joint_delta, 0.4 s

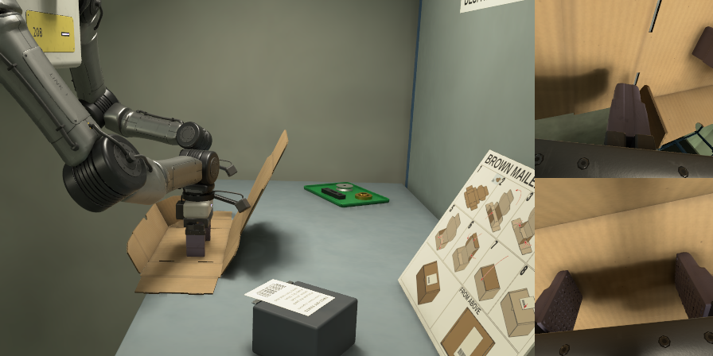R joints 33 0 -80 79 -147 86 -106, 347 103 835, 0 0 -100, 4 -100 0, 94. L joints -16 42 -13 113 59 -73 23, 296 286 872, 2 -44 -90, 4 -89 44, 0. Torso joints 509. Base. Camera 548 -1072 1253, -4 97 -22, 100 5 2

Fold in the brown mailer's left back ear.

R493500494484496482493501 L608504514314642487343501 T499 B500500500
